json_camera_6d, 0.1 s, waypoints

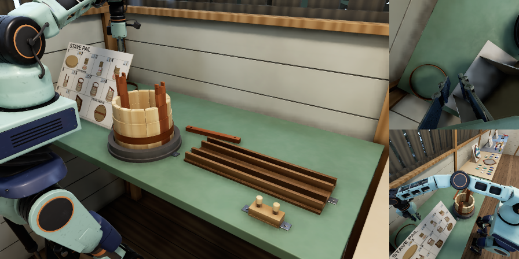R -324 -299 1420, 1 89 45, 17 44 -88, 26. Base. Camera 545, -1 -89 -45
{"arm": {"position": [-0.324, -0.299, 1.420], "rotation": [0.985, -0.083, 0.148, 0.169, 0.439, -0.883], "gripper": 0.026}, "base": [0.000, 0.000, 0.000]}

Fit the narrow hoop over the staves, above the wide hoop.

{"arm": {"position": [-0.324, -0.299, 1.420], "rotation": [0.988, -0.076, 0.137, 0.156, 0.442, -0.884], "gripper": 0.027}, "base": [0.002, 0.014, 0.000]}
